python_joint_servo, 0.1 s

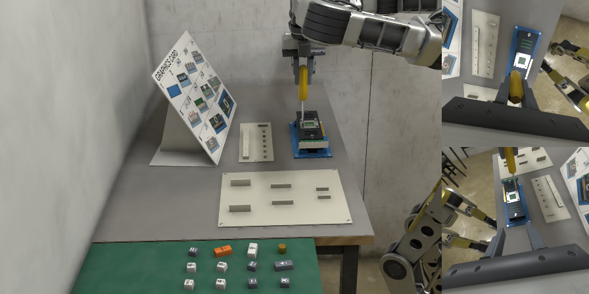R joints 83 15 -84 61 -54 80 100, 477 41 154, -37 60 -71, 85 53 0, 44. L joints 119 52 -112 115 -74 85 0, 393 214 194, 0 1 -100, -85 -52 -1, 22. Torso joints 431. Base. Camera -238 1463 722, 53 -71 -46, -82 -57 -7
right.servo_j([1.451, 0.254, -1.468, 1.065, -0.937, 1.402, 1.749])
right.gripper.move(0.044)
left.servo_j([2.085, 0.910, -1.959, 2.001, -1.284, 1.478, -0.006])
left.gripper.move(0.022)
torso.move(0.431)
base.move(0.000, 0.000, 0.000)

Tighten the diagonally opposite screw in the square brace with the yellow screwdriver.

left.servo_j([2.053, 0.923, -1.918, 2.008, -1.300, 1.498, -0.346])
left.gripper.move(0.000)
